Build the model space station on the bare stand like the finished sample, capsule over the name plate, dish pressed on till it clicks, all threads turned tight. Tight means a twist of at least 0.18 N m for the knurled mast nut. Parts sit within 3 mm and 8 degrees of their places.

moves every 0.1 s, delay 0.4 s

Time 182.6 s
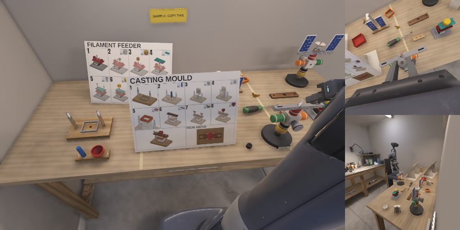C547 R617589354500583555600500500025e551523273 E495547

R499506500
R499506500
hold
hold
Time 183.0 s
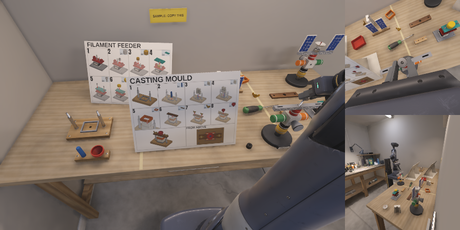C547 R616592358500583556600500500025e552524275 E495547

hold
R500506500
R500513500
R500514500
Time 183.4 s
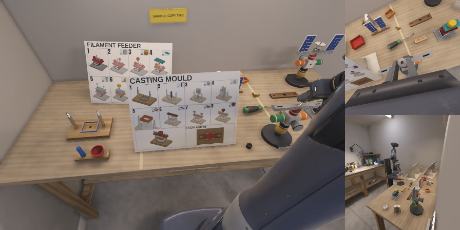C547 R616593358500583555600500500025e553524275 E495547

R499510500
hold
hold
R499503501500500500515
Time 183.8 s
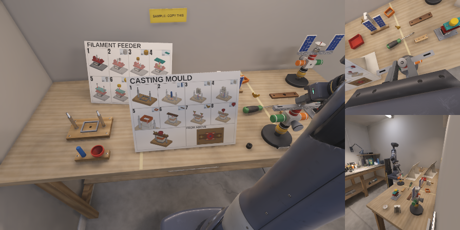C547 R616597358500583556600500500025e554524276 E495547

hold
hold
hold
R500497498
